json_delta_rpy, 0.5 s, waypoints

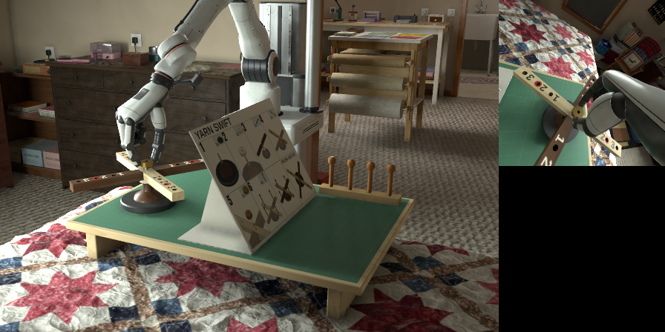R 779 -2 904, -4 1 -100, 90 -43 -4, 17, tips 22 40 177, 22 93 178, 9 63 99, -14 59 88, -31 57 80. Base. Camera 1987 886 1348, -86 -41 -30, -43 90 0

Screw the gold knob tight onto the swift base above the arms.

{"arm": {"position": {"x": 0.0, "y": 0.0, "z": -0.1}, "grip": 0.03, "thumb": {"thumb_x": -20.2, "thumb_y": 9.8, "thumb_z": 0.3}, "index": {"index_x": 20.2, "index_y": -8.3, "index_z": 0.2}, "middle": {"middle_x": -0.1, "middle_y": -0.1, "middle_z": 0.0}, "ring": {"ring_x": 0.0, "ring_y": 0.1, "ring_z": 0.1}, "little": {"little_x": 0.3, "little_y": 0.0, "little_z": 0.0}}}
